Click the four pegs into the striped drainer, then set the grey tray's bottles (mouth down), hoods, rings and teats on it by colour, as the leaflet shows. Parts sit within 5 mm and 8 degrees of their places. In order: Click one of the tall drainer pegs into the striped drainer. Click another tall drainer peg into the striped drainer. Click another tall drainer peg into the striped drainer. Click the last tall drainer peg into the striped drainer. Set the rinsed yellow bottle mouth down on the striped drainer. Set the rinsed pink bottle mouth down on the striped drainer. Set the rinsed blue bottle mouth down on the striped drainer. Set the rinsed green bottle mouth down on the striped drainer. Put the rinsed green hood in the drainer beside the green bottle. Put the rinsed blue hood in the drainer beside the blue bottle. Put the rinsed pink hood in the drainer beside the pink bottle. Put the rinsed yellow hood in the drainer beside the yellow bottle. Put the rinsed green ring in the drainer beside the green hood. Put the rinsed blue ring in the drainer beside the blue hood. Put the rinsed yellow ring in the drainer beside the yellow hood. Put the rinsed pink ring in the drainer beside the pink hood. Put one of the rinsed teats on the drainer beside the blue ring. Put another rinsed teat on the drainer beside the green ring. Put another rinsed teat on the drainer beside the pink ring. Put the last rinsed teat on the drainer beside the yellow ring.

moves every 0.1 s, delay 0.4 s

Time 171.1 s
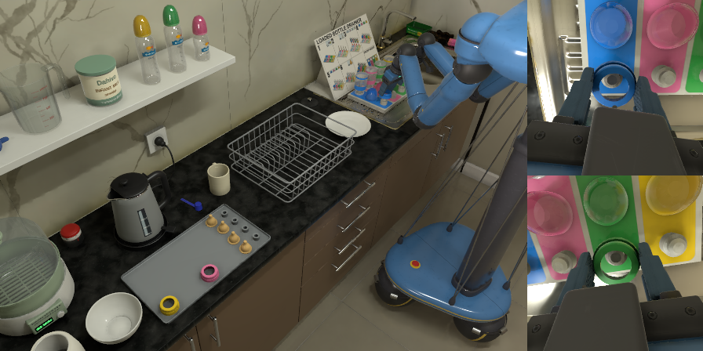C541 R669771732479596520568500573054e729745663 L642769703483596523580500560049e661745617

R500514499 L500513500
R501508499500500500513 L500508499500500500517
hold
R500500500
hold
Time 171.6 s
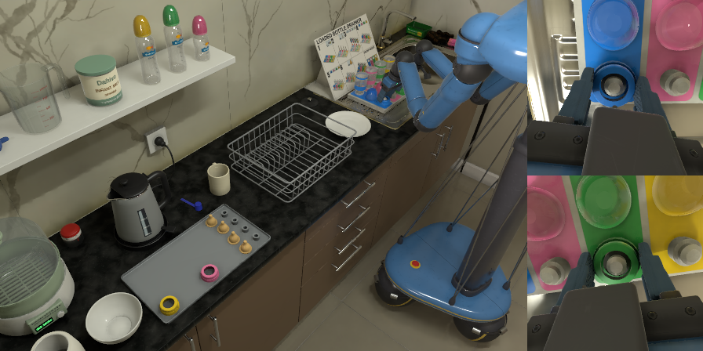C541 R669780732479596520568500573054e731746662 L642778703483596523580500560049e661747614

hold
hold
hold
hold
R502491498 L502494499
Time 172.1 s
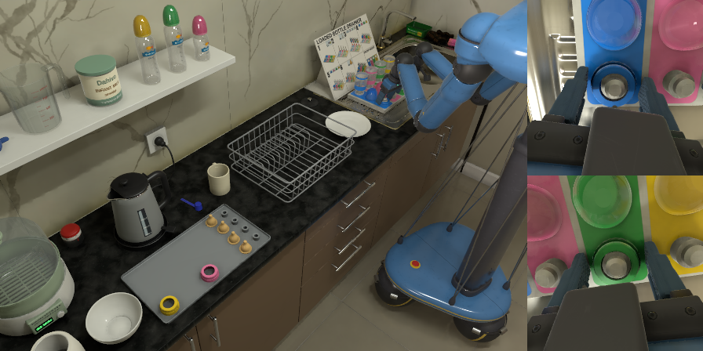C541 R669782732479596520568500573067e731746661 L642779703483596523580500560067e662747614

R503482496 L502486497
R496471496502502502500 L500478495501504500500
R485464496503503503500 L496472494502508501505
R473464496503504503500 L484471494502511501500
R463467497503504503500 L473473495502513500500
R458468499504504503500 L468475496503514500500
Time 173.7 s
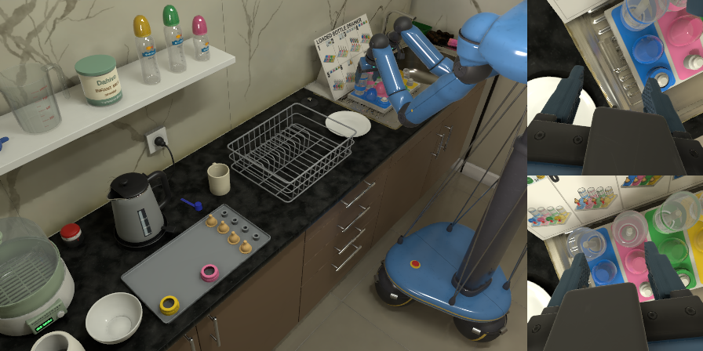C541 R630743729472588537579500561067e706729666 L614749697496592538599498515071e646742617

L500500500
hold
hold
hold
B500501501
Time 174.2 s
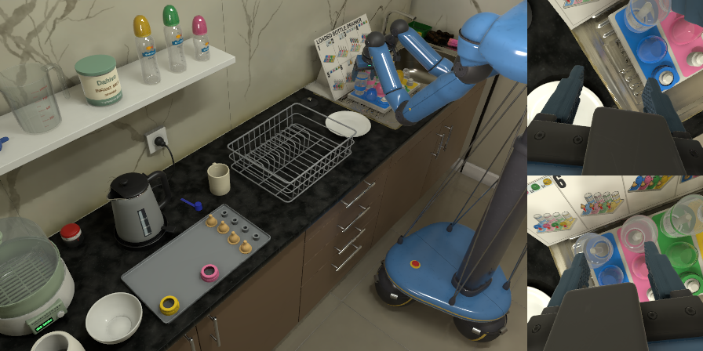C541 R628745729471588538580500560067e704728665 L612747697497592539599498511071e643741618

B500504502
B500509505
B500514508
B500518510
B500522513
B499526516
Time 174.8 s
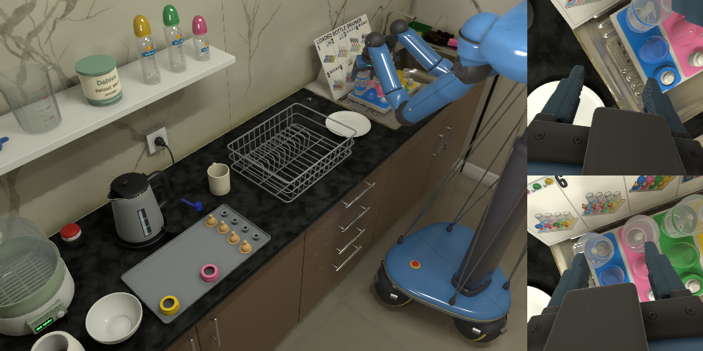C541 R627745729471588538580500560067e703728665 L611747697497592539599498512071e642741617

B499530518
B499534520
B499538522
B499542524
B499546526
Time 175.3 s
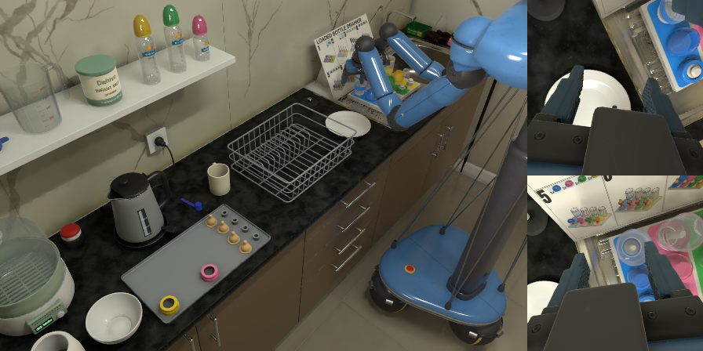C541 R612745718469588537577500564067e691728658 L597747686495592538599498516071e632741608

B499549529
B498552531
B498554532
B498556533
B498559535
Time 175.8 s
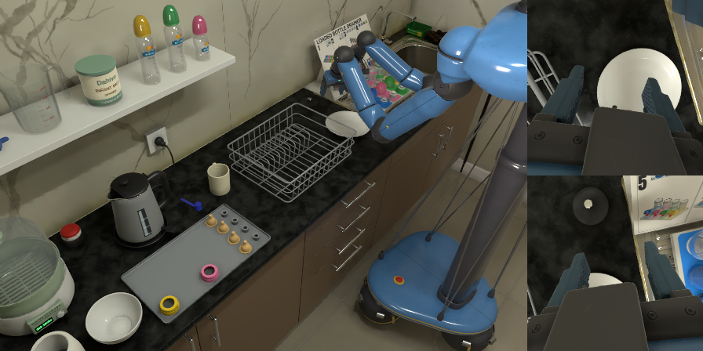C541 R582745696466588534571500570067e666728643 L570747662492592538597498525071e612741588

B498561536
B498563536
B498563537
B498565538
B497566539
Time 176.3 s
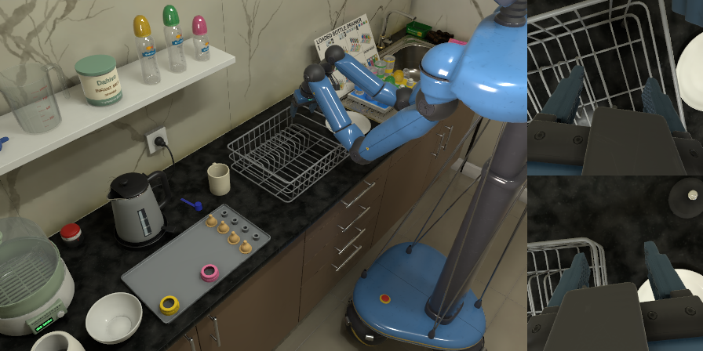C541 R544745660462588530562500579067e634728618 L537747625487592537593498537071e587741556

B497566539
B497566539
B498566539
B498565538
B498564538
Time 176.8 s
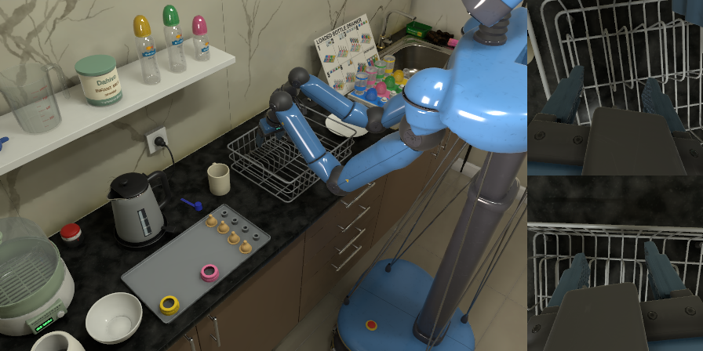C541 R506745613458588524550500587067e601728585 L504747578482592534587498550071e564741517

B497563537
B497562537
B498560535
B498558534
B498556533
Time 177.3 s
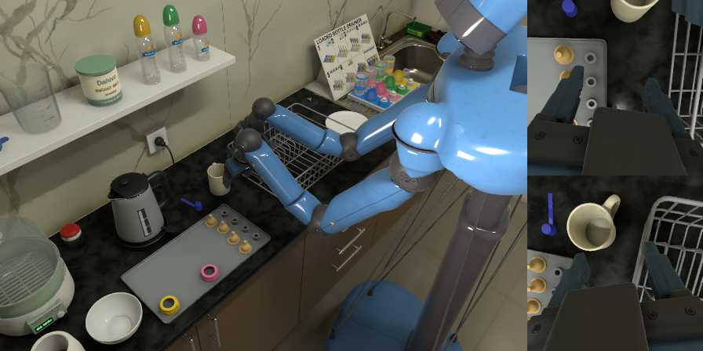C541 R474745560455588518537500593067e573728546 L477747524477592531578498562071e546741473

B499553532
B499550529
B499547528
B499544526
B499540524
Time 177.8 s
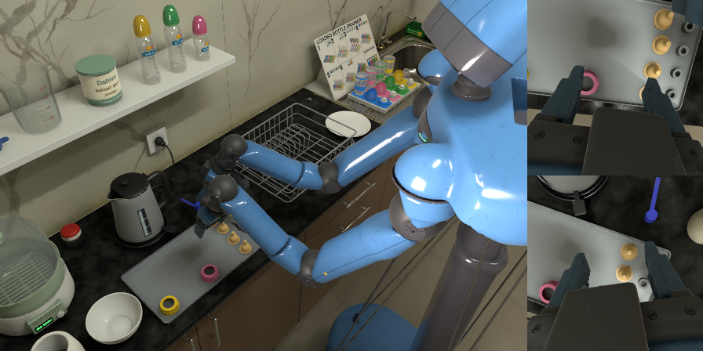C541 R453745507453588512524500597067e553728507 L461747472473592528569498572071e535741431

B499537521
B499533519
B499529517
B500524515
B500520512
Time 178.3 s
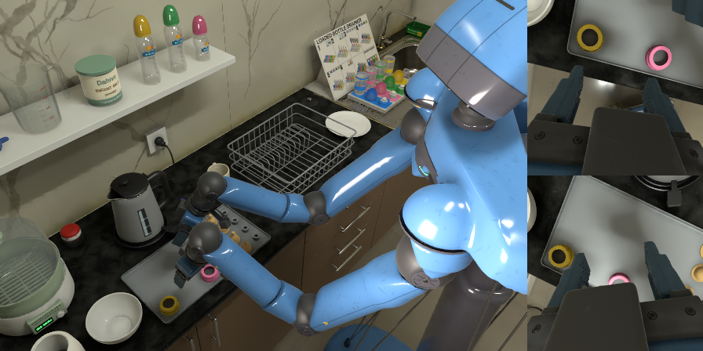C541 R441745466452588507514500599067e540728475 L452747431471592525562498579071e531741398

B500516509
B500512506
B500507504
hold
hold
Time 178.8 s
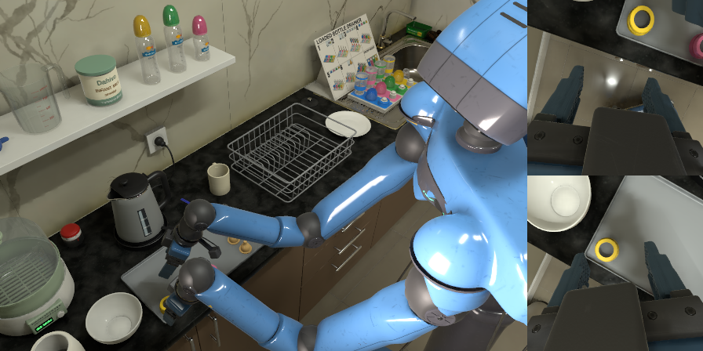C541 R436745440452588504507500600067e535728456 L450747407469592523557498582071e530741379

R501501502
R502508501 L502502501499500499500
R503516499 L503506499
R506527498 L503509498498500498500
R507536498 L503511499498500497500
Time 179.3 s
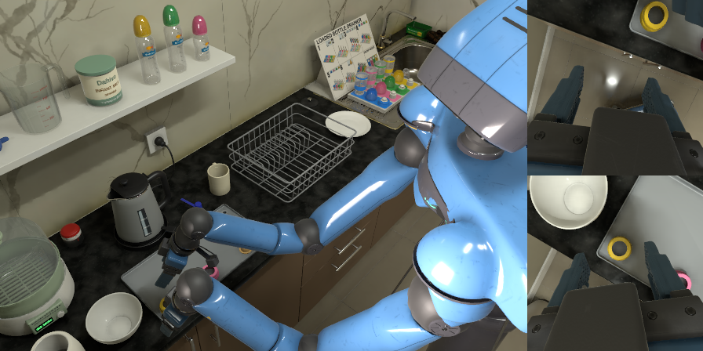C541 R436745434452588503506500600067e533728452 L449747401469592523555498583071e530741374

R505541499 L503512500497500496500
R502540500 L502512500497499496500
R498531501 L501509500
R495520500 L500507499499500498500
R497510499 L500504499
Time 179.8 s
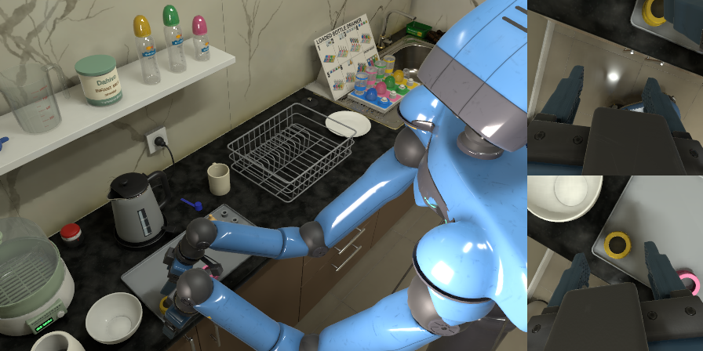C541 R438757434452588503506500600067e538733453 L451751401472594521555499583071e531742374

hold
hold
hold
hold
hold
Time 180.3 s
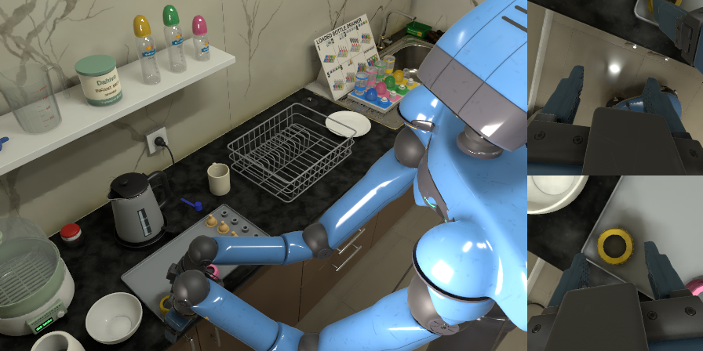C541 R437772434452588503506500600067e541735453 L451755401476596517555499584071e531742375

hold
L500499499
hold
R500499500
hold
hold
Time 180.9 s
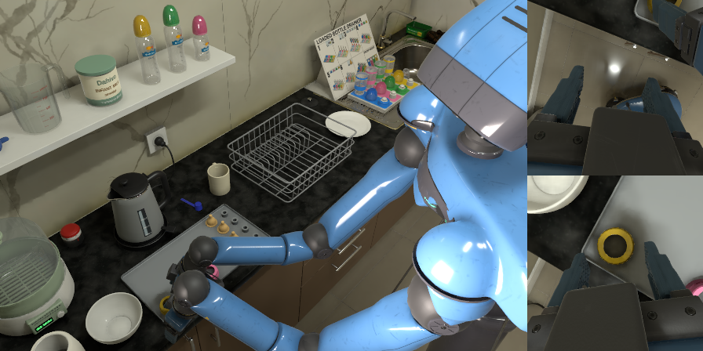C541 R437772434452588503506500600067e541736453 L451756401476596517555499584071e531742375

R495508499
R491516499
R489519500
R490518501
R493513501
R496507500
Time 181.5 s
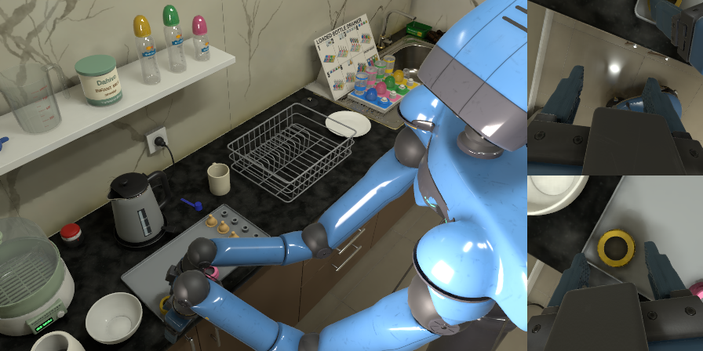C541 R436774434452588503506500600067e540735453 L451755401476596517555499584071e531742375

R498503500
hold
hold
R500500500500499500471
hold
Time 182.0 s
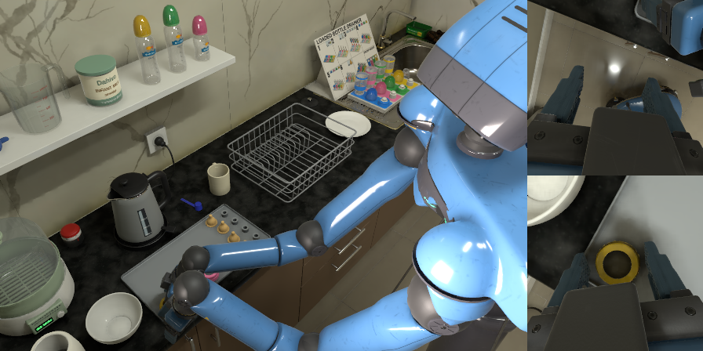C541 R431781434452588503506500600067e537732453 L451755401476596517555499584071e531742375

hold
hold
hold
hold
hold
hold
